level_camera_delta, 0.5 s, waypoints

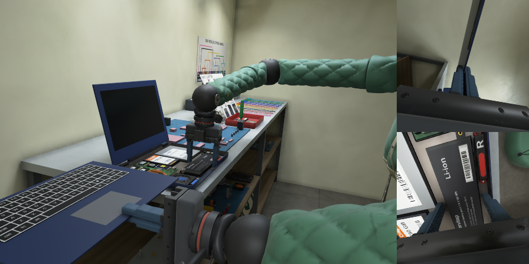R 30 322 941, 0 100 1, 93 1 -37, 76. L -99 254 456, -93 0 37, 0 -100 0, 3. Base. Camera 343, 1 23 97, 100 -6 0

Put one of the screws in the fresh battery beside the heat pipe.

R507464521500500500484 L500500500501500501497 B500500500
